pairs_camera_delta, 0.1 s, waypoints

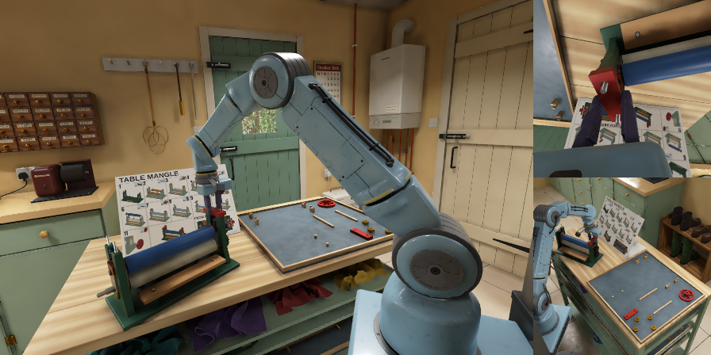R -170 100 759, 6 98 21, -70 19 -69, 25. Base. Camera 1291, -6 -98 -21

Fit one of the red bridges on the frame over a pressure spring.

position x=+0 y=+0 z=+0 rotation rx=+0.5 ry=+0.0 rz=+0.4 grip=+9 | base forward=+0 left=+0 turn_left=+0.0
